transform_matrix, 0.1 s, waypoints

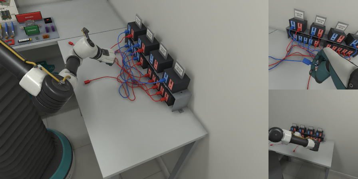R 394 -453 106, 33 22 -92, 58 -81 1, 0, tips 18 38 106, 19 51 108, 6 45 62, -10 43 56, -22 42 51. Base. Camera -371 -809 825, 65 16 -75, 30 -95 6
matrix: 0.744 0.582 0.328 0.394 0.538 -0.813 0.223 -0.453 0.397 0.010 -0.918 0.106; gripper: 0.000; thumb: 0.018 0.038 0.106; index: 0.019 0.051 0.108; middle: 0.006 0.045 0.062; ring: -0.010 0.043 0.056; little: -0.022 0.042 0.051
base: 0.000 0.000 0.000

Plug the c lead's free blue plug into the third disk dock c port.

matrix: 0.876 0.302 0.377 0.394 0.284 -0.953 0.106 -0.484 0.391 0.014 -0.920 0.114; thumb: 0.019 0.048 0.100; index: 0.022 0.041 0.101; middle: 0.006 0.044 0.063; ring: -0.010 0.044 0.055; little: -0.022 0.041 0.051
